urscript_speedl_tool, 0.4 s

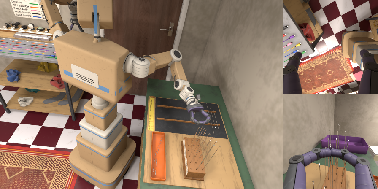R 386 754 626, 21 0 -98, -98 3 -21, 0, tips 0 -6 129, 0 5 130. L -466 786 1531, 0 100 0, 89 0 -47, 126, tips 0 75 146, 0 -74 147. Base. Camera 1030, 6 68 73, 100 -9 0

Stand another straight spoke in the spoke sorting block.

speedl(in_tool([-0.013, 0.000, 0.000, 0.00, 0.00, 0.00]), a=5) # right
rq_move(255) # right
set_thumb([0.000, 0.000, 0.000]) # right
set_index([0.000, 0.000, 0.000]) # right
speedl(in_tool([0.000, 0.000, 0.000, 0.00, 0.00, 0.00]), a=5) # left
rq_move(0) # left
set_thumb([0.000, 0.000, 0.000]) # left
set_index([0.000, 0.000, 0.000]) # left
set_base([0.000, 0.000, 0.000])
